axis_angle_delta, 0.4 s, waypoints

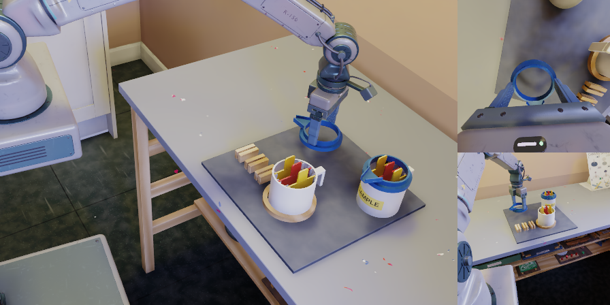R 699 -216 888, 0 0 -100, -85 -53 0, 84. Base. Camera 50 -1026 1687, 34 67 -66, 91 -41 6

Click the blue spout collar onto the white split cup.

position: -4.1 -3.6 6.4; rotation: 0.00 -0.01 1.00 26.7; gripper: 7.4
